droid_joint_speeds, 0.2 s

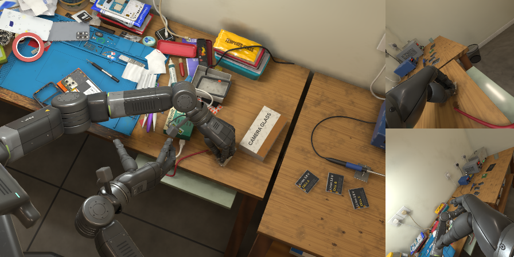R joints 118 27 -77 127 -134 75 -19, 454 84 373, 31 89 -33, 93 -36 -8, 96, tips 15 -12 123, 21 106 124, 4 106 125, -13 107 122, -28 104 102. L joints 73 23 -48 51 88 -59 -43, 697 126 14, 5 -24 -97, -60 77 -22, 0, tips 14 -45 123, 21 -55 126, 4 -50 124, -12 -46 122, -28 -49 109. Torso joints 173. Camera 253 -502 1685, 22 40 -89, 92 -40 5

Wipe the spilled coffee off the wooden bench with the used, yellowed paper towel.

[0.00, 0.00, 0.00, 0.00, 0.00, 0.00, 0.00, 0.00, 0.000, 0.000, 0.000, 0.000, 0.000, 0.000, 0.000, 0.000, 0.000, 0.000, 0.000, 0.000, 0.000, 0.000, 0.000, -0.04, 0.10, 0.03, 0.09, 0.02, -0.03, -0.01, 1.00, 0.000, 0.000, 0.000, 0.000, 0.000, 0.000, 0.000, 0.000, 0.000, 0.000, 0.000, 0.000, 0.000, 0.000, 0.000, 0.000]
